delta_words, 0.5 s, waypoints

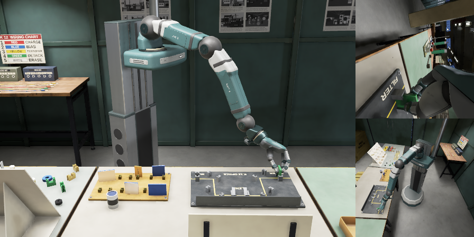R 405 680 1183, 5 78 -62, 100 -9 -2, 4, tips 15 36 125, 21 55 126, 4 55 125. Base. Camera 728, -1 35 94, 100 2 0

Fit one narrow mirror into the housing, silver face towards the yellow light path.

R right 0 open 16t500493500i500511500m500509500 B500500500
